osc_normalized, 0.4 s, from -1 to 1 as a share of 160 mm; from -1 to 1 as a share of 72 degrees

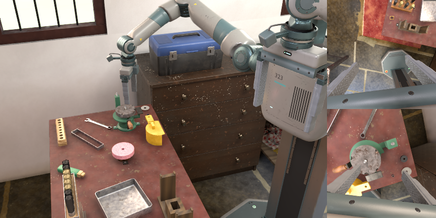R 364 -693 149, -1 0 -100, -76 -65 1, 113. L 501 201 546, 0 0 -100, 0 -100 0, 128. Base. Camera 1123 571 972, -51 -68 -52, -79 61 -1

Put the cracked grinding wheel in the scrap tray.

[0.171, 0.076, -0.262, 0.002, -0.003, -0.014, -0.77, 0.000, 0.000, 0.000, 0.000, 0.000, 0.000, -1.00, 0.000, 0.000, 0.000]
